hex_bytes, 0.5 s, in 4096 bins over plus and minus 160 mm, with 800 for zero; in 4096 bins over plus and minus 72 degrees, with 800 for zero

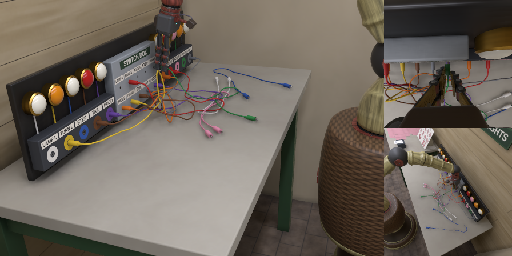R -119 401 1418, -21 97 8, 36 0 93, 12. Base. Camera 1331, -2 42 91, 100 4 0

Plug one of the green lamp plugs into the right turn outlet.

88F7FF7F27FC81E801F17800800800
